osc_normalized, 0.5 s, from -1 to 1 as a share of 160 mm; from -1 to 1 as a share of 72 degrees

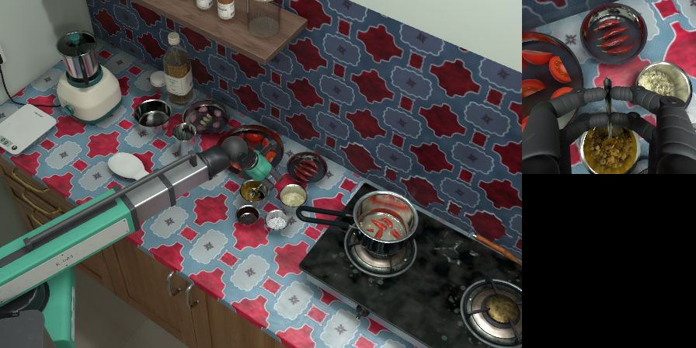R 414 -708 860, 24 -47 -85, -90 -45 0, 4, tips 18 -10 130, 18 9 130, -18 8 130, -18 -9 130. Camera -875 -470 2481, 62 -10 -78, -16 -99 0

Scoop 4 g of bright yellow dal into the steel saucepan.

[0.006, -0.007, 0.003, 0.000, 0.000, 0.000, 1.00, 0.000, 0.000, 0.000, 0.000, -0.006, 0.001, 0.000, 0.000, 0.000, 0.000, 0.003, 0.006]
